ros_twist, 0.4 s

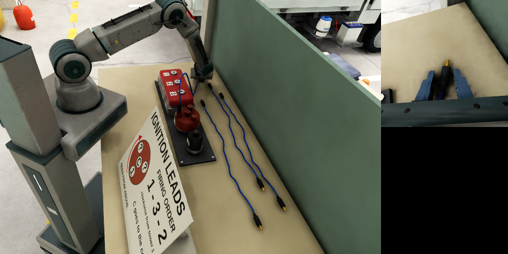R 679 -227 16, 65 31 -70, 43 -90 0, 31. Base. Camera -521 -678 839, 68 27 -68, 43 -90 7

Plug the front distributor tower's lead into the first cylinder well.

twist: {linear: {x: -0.001, y: 0.000, z: 0.001}, angular: {x: 0.00, y: 0.00, z: 0.00}}
gripper: {position: 0.000}
cmd_vel: {linear: {x: 0.000, y: 0.000}, angular: {z: 0.000}}
